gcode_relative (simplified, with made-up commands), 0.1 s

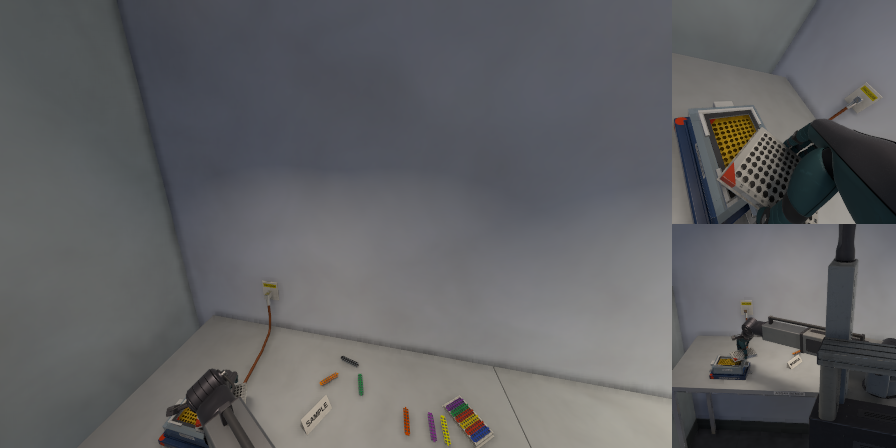R 305 739 121, -2 1 -100, 72 69 -1, 82, tips 15 -1 122, 21 97 121, 4 96 123, -12 96 120, -28 93 103. Base. Camera 37 214 877, 85 41 -34, 43 -90 0

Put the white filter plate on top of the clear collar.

G91 G1 X-4.3 Y10.1 Z0.1 A-0.1 B0.0 C-4.1 S67.0
